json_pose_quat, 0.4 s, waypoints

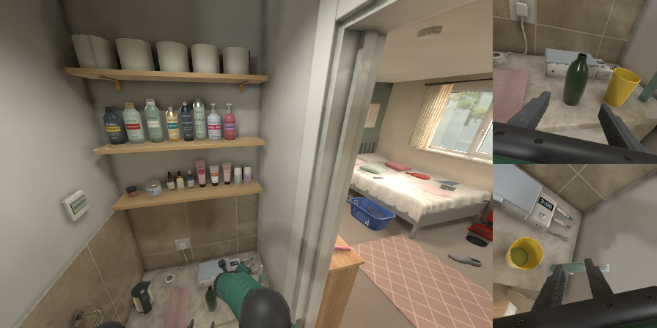R 672 -92 1080, 59 -39 -70, 43 -58 69, 34. L 570 117 953, 90 -21 -38, -22 -97 0, 80. Base. Camera 127 -11 1852, 93 -13 -35, -14 -99 0
{"right": {"position": [0.672, -0.092, 1.080], "rotation": [0.314, 0.862, 0.331, 0.222], "gripper": 0.034}, "left": {"position": [0.570, 0.117, 0.953], "rotation": [0.063, 0.825, -0.094, 0.554], "gripper": 0.080}, "base": [0.000, 0.000, 0.000]}

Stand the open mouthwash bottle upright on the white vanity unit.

{"done": true}
